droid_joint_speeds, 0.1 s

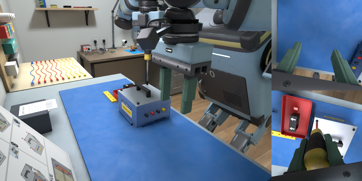R joints 142 28 -74 106 -62 109 -120, 403 -103 252, -2 -1 -100, -43 90 0, 29. L joints 149 37 -101 87 -68 97 -131, 545 219 199, 0 0 -100, -1 -100 0, 55. Torso joints 351. Base. Camera 773 461 365, -44 -80 -40, -87 49 -1

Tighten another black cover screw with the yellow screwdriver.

[0.32, 0.05, -0.38, -0.01, 0.17, -0.25, 1.61, 1.00, 0.01, -0.01, 0.01, -0.01, 0.00, 0.01, 0.00, 0.50, -0.006, 0.000, 0.000, 0.00]
